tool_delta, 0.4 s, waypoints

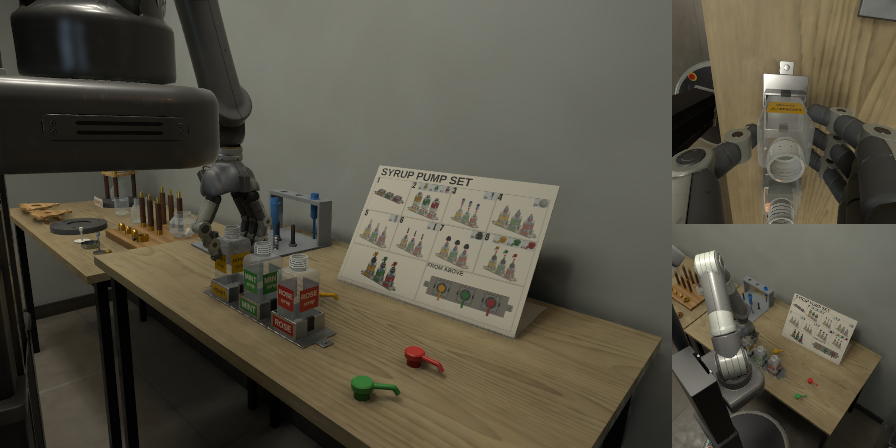R -207 269 899, 3 100 0, 70 -2 71, 52, tips 0 -38 175, 30 35 178, 0 38 178, -30 35 178. Base. Camera 381, 1 23 97, 100 -3 0

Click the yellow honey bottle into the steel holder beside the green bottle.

R501500521500500500485t500520495i500491498m500486497r500490498
